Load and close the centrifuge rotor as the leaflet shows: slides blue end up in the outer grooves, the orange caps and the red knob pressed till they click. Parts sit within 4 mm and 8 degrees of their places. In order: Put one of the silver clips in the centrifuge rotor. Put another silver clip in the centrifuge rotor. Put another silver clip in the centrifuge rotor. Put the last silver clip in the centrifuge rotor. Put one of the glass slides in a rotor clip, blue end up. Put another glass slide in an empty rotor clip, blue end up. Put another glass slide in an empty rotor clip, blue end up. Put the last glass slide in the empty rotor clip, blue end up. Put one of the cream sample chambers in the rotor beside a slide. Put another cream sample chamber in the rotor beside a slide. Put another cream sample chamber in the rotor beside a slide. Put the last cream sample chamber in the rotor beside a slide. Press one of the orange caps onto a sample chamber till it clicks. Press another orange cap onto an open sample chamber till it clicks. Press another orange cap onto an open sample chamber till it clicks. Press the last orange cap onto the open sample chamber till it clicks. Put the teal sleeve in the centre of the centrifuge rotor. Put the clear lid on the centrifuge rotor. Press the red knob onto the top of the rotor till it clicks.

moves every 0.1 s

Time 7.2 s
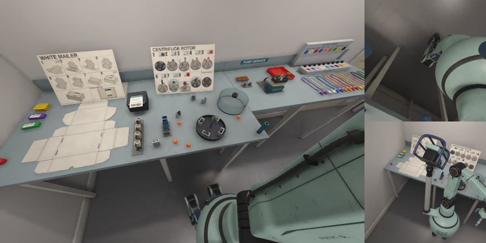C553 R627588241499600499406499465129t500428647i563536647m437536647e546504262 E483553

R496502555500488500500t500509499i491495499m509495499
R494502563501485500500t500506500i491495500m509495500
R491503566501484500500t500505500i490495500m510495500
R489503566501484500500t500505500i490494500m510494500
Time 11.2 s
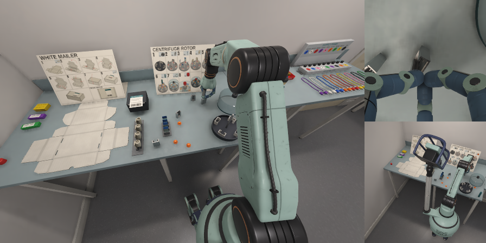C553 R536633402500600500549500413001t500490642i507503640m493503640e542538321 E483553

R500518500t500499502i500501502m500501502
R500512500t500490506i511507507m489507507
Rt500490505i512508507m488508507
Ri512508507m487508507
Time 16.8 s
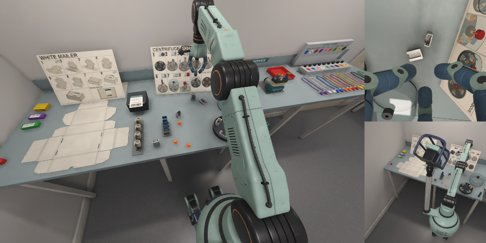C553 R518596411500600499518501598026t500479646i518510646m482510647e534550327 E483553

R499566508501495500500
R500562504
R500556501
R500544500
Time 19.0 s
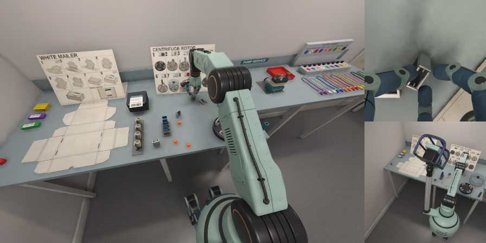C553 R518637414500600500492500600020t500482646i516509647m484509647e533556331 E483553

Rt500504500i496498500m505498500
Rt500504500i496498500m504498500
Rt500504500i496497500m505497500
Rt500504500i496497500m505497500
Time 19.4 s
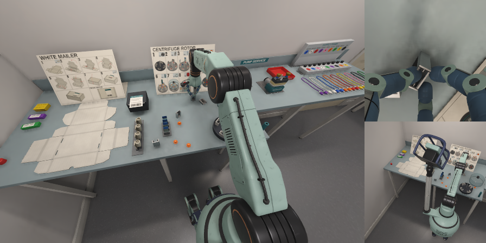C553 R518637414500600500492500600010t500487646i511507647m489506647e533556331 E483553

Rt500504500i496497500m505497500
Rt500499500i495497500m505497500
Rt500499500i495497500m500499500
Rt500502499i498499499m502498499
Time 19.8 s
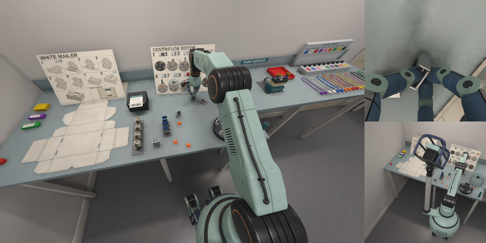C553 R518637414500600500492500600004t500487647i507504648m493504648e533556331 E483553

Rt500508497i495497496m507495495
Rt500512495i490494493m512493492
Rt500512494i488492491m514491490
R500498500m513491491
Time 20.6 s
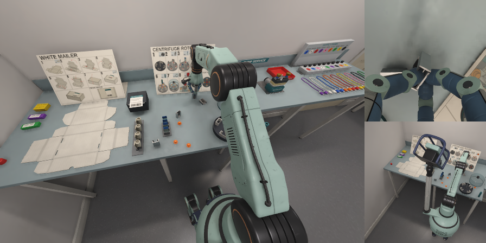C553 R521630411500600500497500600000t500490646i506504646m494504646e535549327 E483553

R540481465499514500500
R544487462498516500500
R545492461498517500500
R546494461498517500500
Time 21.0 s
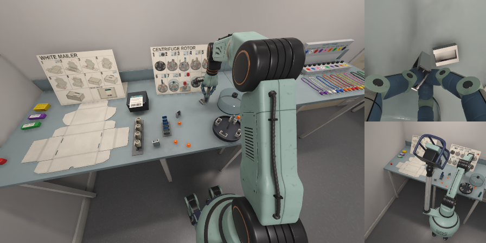C553 R540624395499600498520502598000t500490646i506504646m494504646e543531314 E483553

R545496461498517500500
R545498461498518500500
R546500461498518500500
R545501462498516500500
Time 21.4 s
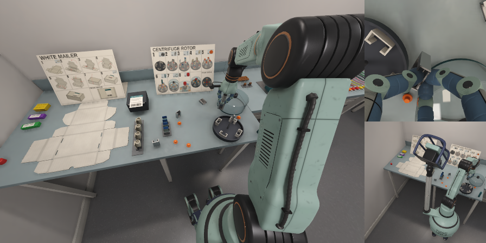C553 R560623377498600497545504589000t500490646i506504646m494504646e550521303 E483553

R540503466499514500500
R533505472499512500500
R524507480499509500500
R514508488499506500500
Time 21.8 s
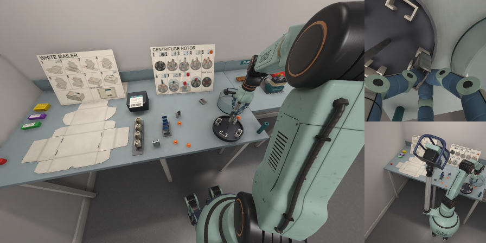C553 R574625365496600496561505579000t500490646i506504646m494504646e555517297 E483553

R507505494
hold
hold
hold
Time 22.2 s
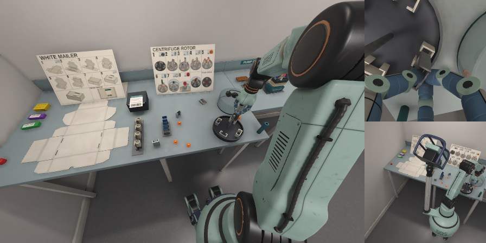C553 R576626363496600496563505578000t500490646i506504646m494504646e555517296 E483553

R499502501
R500504501501499499500
R500505501501498499500
R500505501
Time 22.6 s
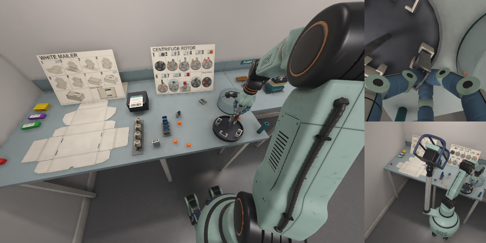C553 R576628364497600496561504579000t500490646i506504646m494504646e555517297 E483553

R500505501
R500505500
R500505500
R500506500
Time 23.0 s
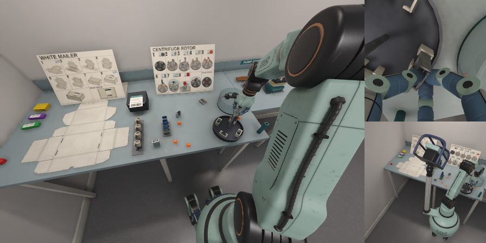C553 R576630364497600497561504579000t500490646i506504646m494504646e556518298 E483553

R500506500
R500506500
R500506500
R500506500
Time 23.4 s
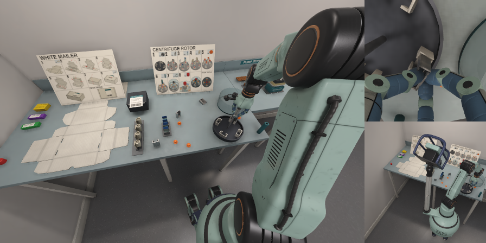C553 R576633364497600497561504579000t500490646i506504646m494504646e556519299 E483553

R500505500
R500504500
hold
hold
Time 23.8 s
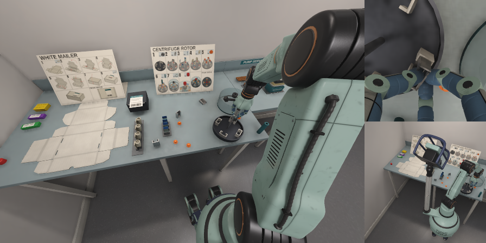C553 R576634364497600496561504579000t500490646i506504646m494504646e556519300 E483553

Rt500509495i489493493m511493492
Rt500504498i495497497m505497497
Rt500499500i501500500m499500500
Rt500497500i502501500m498501500
Rt500496500i504502500m496502500
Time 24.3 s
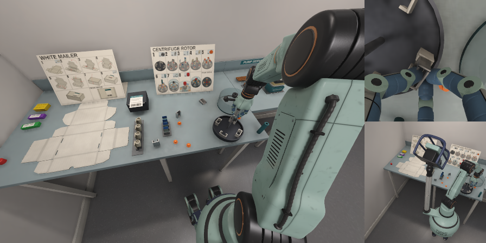C553 R576634364497600497561504579004t500487647i507505646m493505646e556519300 E483553

Rt500491500i508504500m491505500
Rt500493500i508504500
Rt500497500m493503500
hold
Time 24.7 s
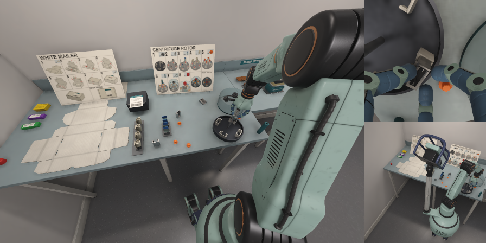C553 R576634364497600497561504579021t500480647i515509646m485509646e556519300 E483553

R500491500
R500479500
R495466505498508503500
R488458512494518506500
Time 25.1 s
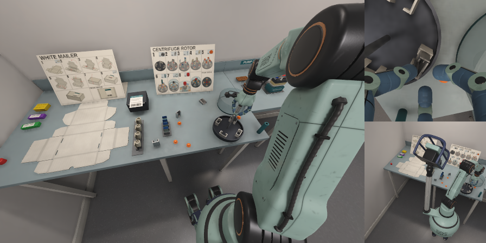C553 R575628364497600496562505578022t500481647i516510646m483510646e555517297 E483553

R481463521491528510500
R475474527490536514500
R473485530492540517500
R471492530494543519500
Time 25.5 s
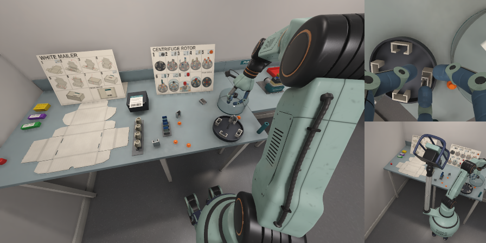C553 R564613375473596491590528534022t500481647i516510646m483510646e558522303 E483553

R471498529497542520500
R471501529500542521500
R471506529503543521500
R470510528506543520500
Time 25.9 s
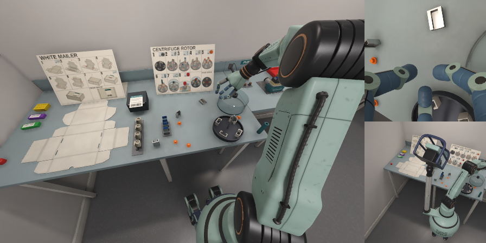C553 R551613389448584516581555477023t500481647i516510646m483510646e559523305 E483553

R470516527509541518500
R472522526511539515500
R478531521510533511500
R485539514507524507500
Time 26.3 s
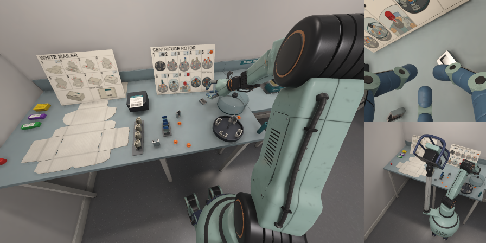C553 R539622401450567555545574450023t500481647i516510646m483510646e554521304 E483553

R492539508504515504500
R498531502
R500519499501502500500
R500508499
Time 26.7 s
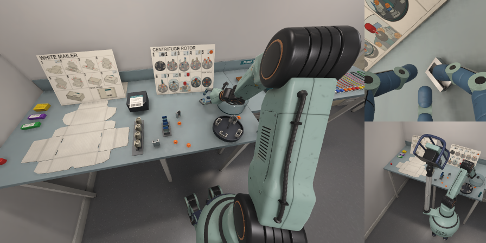C553 R537634402456563564536577448023t500481647i516510646m483510646e553527310 E483553

hold
hold
R500501500t500493500i507504500m494504500
R499503500t500487500i512507500m489507500
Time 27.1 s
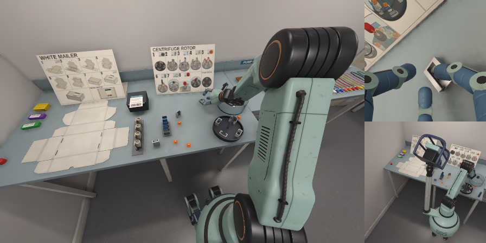C553 R537635402456563564536577448030t500477647i519511646m480511646e553527310 E483553

R498504501499501500500
R498505501498501501500
R498505500
R498505500499501501500t500499500
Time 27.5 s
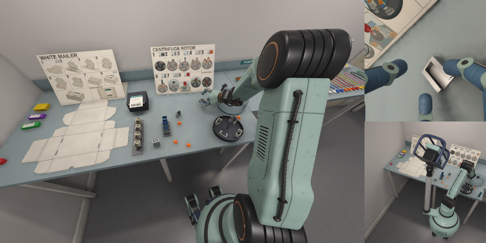C553 R536637403456564563534577446049t500468647i528516646m472516646e553528311 E483553

R498506500
R499506500
R500505500
R500505500
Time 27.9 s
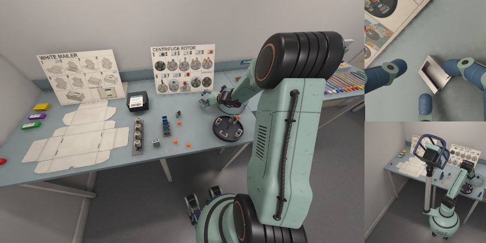C553 R536639403456564563534577445049t500467647i528516646m472516646e553529313 E483553

R500506500
R500506500
R500506500
R500504500
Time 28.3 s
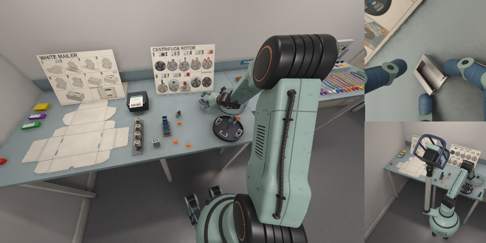C553 R536642403456564563534577445049t500467647i528516646m472516646e553531314 E483553

R500502500
hold
hold
Rt500511500i491495501m509494500
Rt500504499i496498499m504497499
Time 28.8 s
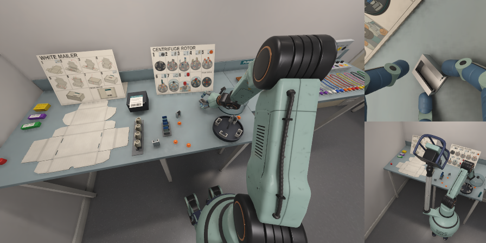C553 R536642403456564563534577445040t500473647i525514647m476514646e553531315 E483553

Rt500509497i489494496m511493496
Rt500514495i482490492m518490492
Rt500514495i482490492m519490492
hold
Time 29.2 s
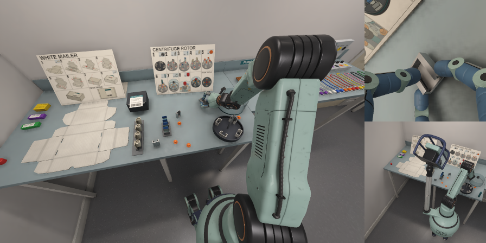C553 R536642403456564563534577445023t500487641i522507645m479506644e553531315 E483553

Rm517496493
Rt500501500
Rt500499500
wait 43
R500499500
R500498500
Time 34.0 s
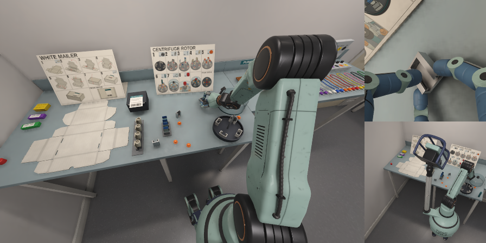C553 R536642403456564563534577445023t500487641i522506644m479505644e553531314 E483553

R500496500
R500494500
R500495500
hold
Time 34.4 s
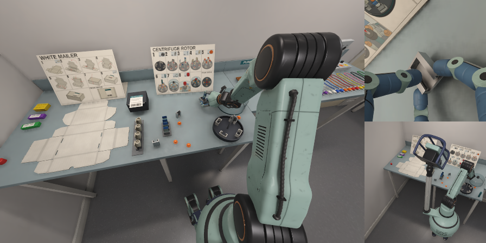C553 R536640403457564563534577445023t500487641i522506644m479505644e553530313 E483553

hold
hold
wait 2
R500493500
R500485499
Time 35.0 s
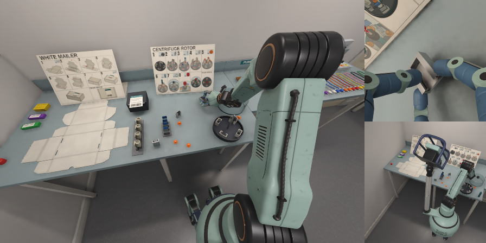C553 R536638403456564563534577445023t500487641i522506644m479505644e553529313 E483553

R499476497497499498500
R499472495493498495500
R499479493487497491500
R499489491483496489500
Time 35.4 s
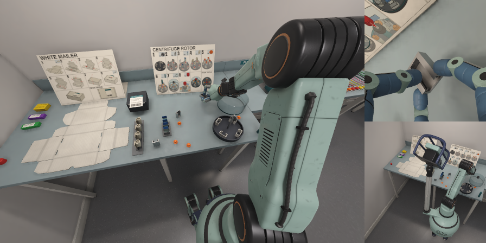C553 R536629400461576552543565437023t500487641i522506644m479505644e551523305 E483553

R499494490481496487500
R500497488480496485500
R500498487478495482500
R500500486477495480500
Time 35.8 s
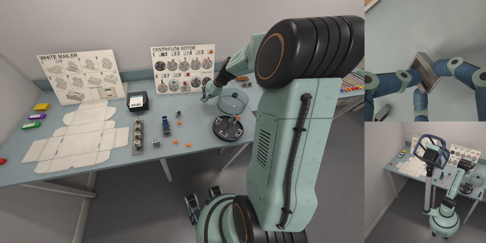C553 R536628395475593528557537427023t500487641i522506644m479505644e547522305 E483553

R501502484475495478500
R500503483473494476500
R499505483473494475500
R499506483474494475500
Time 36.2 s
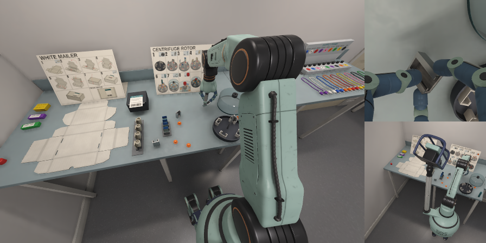C553 R537629386513598486568481429023t500487641i522506644m479505644e540531314 E483553

R498508483476494476500
R498510484479495478500
R498512486482496482500
R499513490487497486500
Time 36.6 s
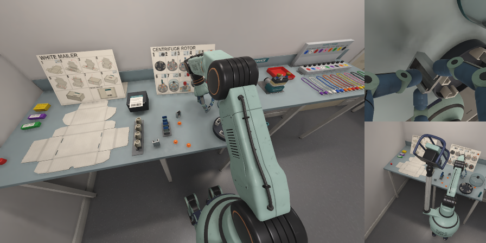C553 R537633380542582462561443445023t500487641i522506644m479505644e531546325 E483553

R499513494492498491500
R499509496495499496500
R500504498498499499500
R500502499
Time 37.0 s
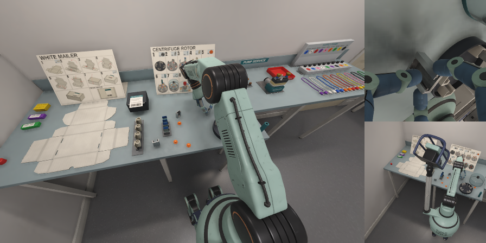C553 R537635378548577458558437449023t500487641i522506644m479505644e528552328 E483553

hold
hold
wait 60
R500501500
R501503500
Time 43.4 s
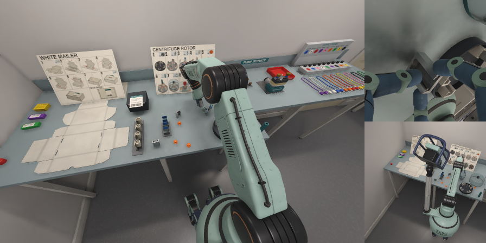C553 R537636378548578458558437449023t500487641i522506644m479505644e528552328 E483553

R501505499501500501500
R500505499
R500505500
R500505500
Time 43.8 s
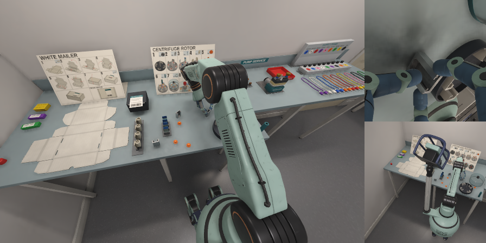C553 R538638378547578459559438448023t500487641i522506644m479505644e528552328 E483553

R500502500
R500500500
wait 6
Rm516498494
Rt500494503i489501497m510501497
Rt500483505i501507501m498508501
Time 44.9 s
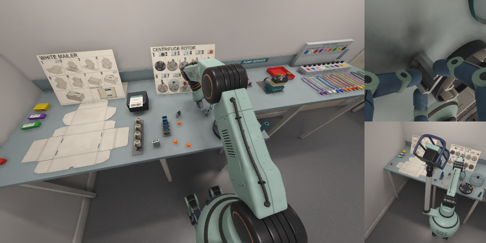C553 R537638378547578459559438449024t500486641i522506644m479505644e528552328 E483553

Rt500477505i510512502m489513502
Rt500482503i512511502m488511502
Ri509508501m490508501
Ri504504500m496504500
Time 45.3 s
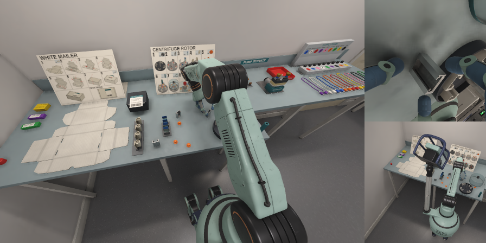C553 R538638378547578459559438448058t500463647i533518647m468518646e528552328 E483553

Ri500501500m499501500
hold
hold
Rm501500500
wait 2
R495491504
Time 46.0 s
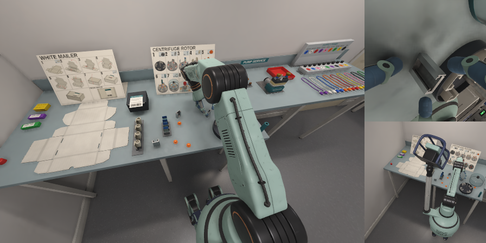C553 R537638378547578459559438449060t500462647i533519647m467519646e528552328 E483553

R491481507501500502500
R498475502510500512500
R510474493520499523500
R517480487524499527500
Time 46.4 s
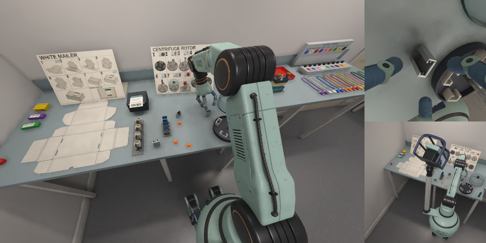C553 R538628378527593476571464440060t500462647i533519647m467519646e533538319 E483553

R516490486523499527500
R512498490518500521500
R508501494512500514500
R504502498506500507500
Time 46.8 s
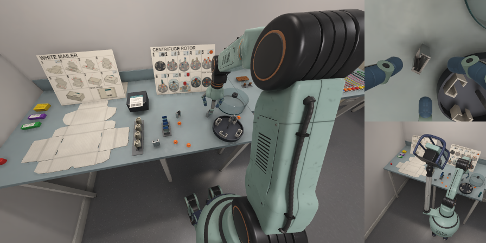C553 R541628375501600499576499435060t500462647i533519647m467519646e543520302 E483553

hold
hold
hold
R500502499t500506500i495497500m505497500
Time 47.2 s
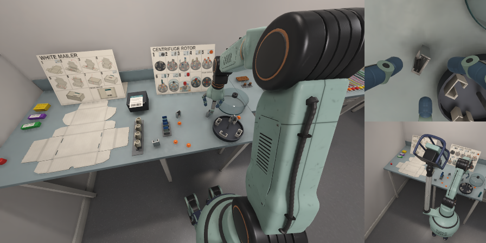C553 R542628375500600500576500435060t500462647i533519647m467519646e544520301 E483553

R500505499t500512500i489494500m510494500
R500506499t500512500i489494500m510494500
R500505499i491495500m509494500
R500505499t500505499i495497498m505497499
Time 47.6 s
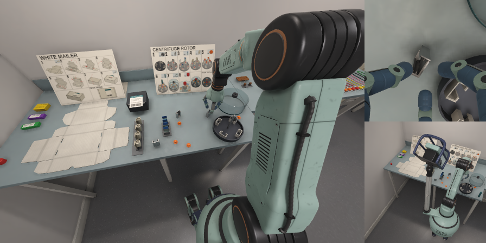C553 R542630374500600500576500435033t500475647i521512647m478512646e544520302 E483553

R500505499t500504500i497498500m503498500
R500505500t500504498i495497498m505497498
R501506500t500509496i488493495m511494495
R501512500t500502499i498499499m502499499
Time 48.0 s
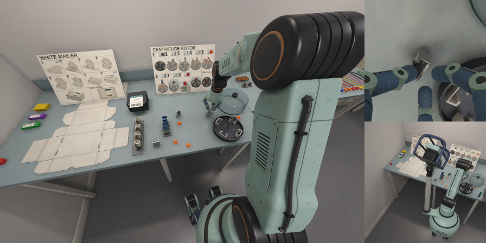C553 R542633374500600500576500435016t500483644i513507643m486508643e544521302 E483553

R500517500t500505499i495497498m506497498
R499512500t500495503i507504504m494503504
Ri506503503m495503503
R500500500
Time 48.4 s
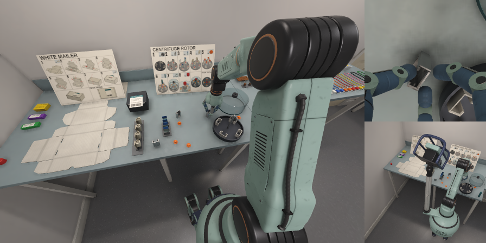C553 R542637374500600500576500435025t500479646i518510646m482510646e544522305 E483553

hold
Rt500505500i496498500m504498500
Rm504498500
Rt500505500m504498500
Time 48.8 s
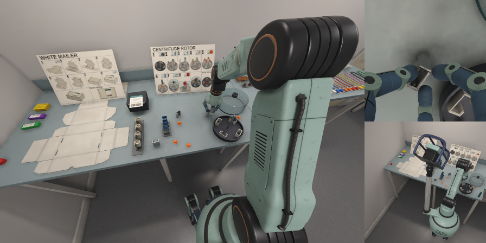C553 R542637374500600500576500435019t500483647i515509647m485509646e544522305 E483553

Rt500505500i496498500m504498500
Rt500505500i496498500m504498500
Rt500505500i496498500m504497500
Rt500505500i496497500m504497500
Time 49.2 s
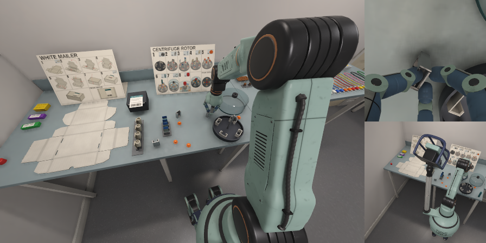C553 R542637374500600500576500435009t500488647i511507647m489507647e544522305 E483553

Rt500505500i496497500m504497500
Rt500500499i498498500m505497500
Rt500499499i500500499m505497499
Rm506496499
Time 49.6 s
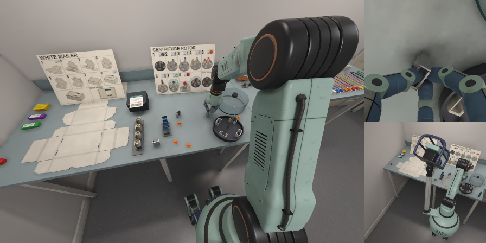C553 R542637374500600500576500435005t500488647i509506647m493505647e544522305 E483553

Rt500507498i494496497m504497497
Rt500512495i489493494m507495494
Rt500514493i486491492m510493492
R500498500m511492492
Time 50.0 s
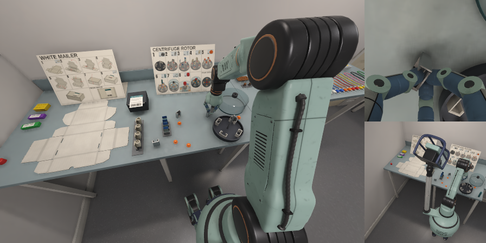C553 R542637374500600500576500435000t500491646i506505645m494505646e544522305 E483553

R500487500t500512494i490491493
R501473499m510491492
R503456497500499500500
R506444494
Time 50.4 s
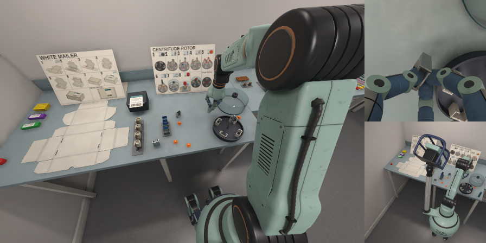C553 R543622373500600500577500436000t500490647i506505645m494504646e544519299 E483553

R514440486
R523444477500500501500
R533456468501499501500
R541469462501499501500i491490493m509491493
